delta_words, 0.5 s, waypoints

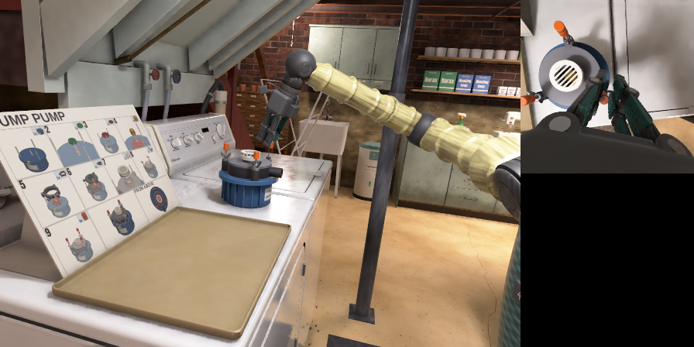R 33 155 1085, -32 92 22, 57 0 82, 15. Camera 342, 2 24 97, 100 -7 0

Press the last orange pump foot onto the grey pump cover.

R left 1 down 4 away 3 tipaway 0 close 8
